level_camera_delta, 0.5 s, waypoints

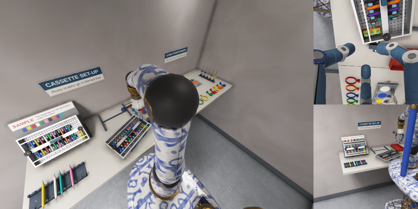R -101 505 421, 1 100 3, -24 -3 97, 40, tips 0 -28 147, 24 14 147, -24 14 147. Base. Camera 733, 0 71 71, 100 0 0

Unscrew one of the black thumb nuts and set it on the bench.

R415544464499587504501t500500500i500500500m499500500 B500500500
